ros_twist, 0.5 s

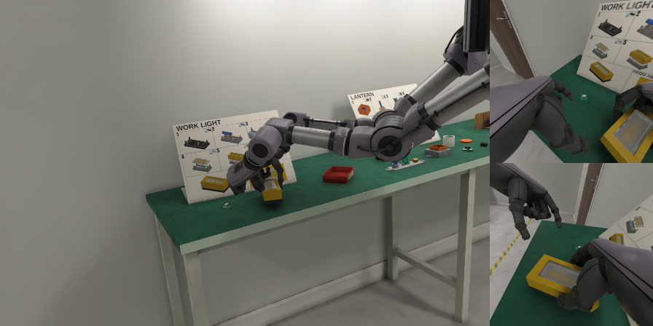R 680 -100 53, -13 39 -91, 95 32 0, 52, tips 14 11 124, 23 78 125, 5 78 125, -12 42 56, -28 39 52. L 721 24 94, -4 -51 -86, -100 -2 6, 54, tips 15 1 124, 25 -93 126, 5 -43 74, -11 -40 66, -27 -38 60. Base. Camera 385 1126 493, 28 -92 -27, -96 -26 -10

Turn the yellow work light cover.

right_twist: {linear: {x: 0.061, y: 0.053, z: -0.012}, angular: {x: -0.01, y: 0.00, z: -0.75}}
right_gripper: {position: 0.037}
right_thumb: {thumb_x: 0.000, thumb_y: 0.000, thumb_z: 0.000}
right_index: {index_x: 0.000, index_y: 0.000, index_z: 0.000}
right_middle: {middle_x: 0.000, middle_y: 0.000, middle_z: 0.000}
right_ring: {ring_x: 0.000, ring_y: 0.000, ring_z: 0.000}
right_little: {little_x: 0.000, little_y: 0.000, little_z: 0.000}
left_twist: {linear: {x: -0.002, y: -0.015, z: -0.023}, angular: {x: 0.00, y: 0.00, z: 0.00}}
left_gripper: {position: 0.054}
left_thumb: {thumb_x: 0.000, thumb_y: 0.000, thumb_z: 0.000}
left_index: {index_x: 0.000, index_y: 0.000, index_z: 0.000}
left_middle: {middle_x: 0.000, middle_y: 0.000, middle_z: 0.000}
left_ring: {ring_x: 0.000, ring_y: 0.000, ring_z: 0.000}
left_little: {little_x: 0.000, little_y: 0.000, little_z: 0.000}
cmd_vel: {linear: {x: 0.000, y: 0.000}, angular: {z: 0.000}}
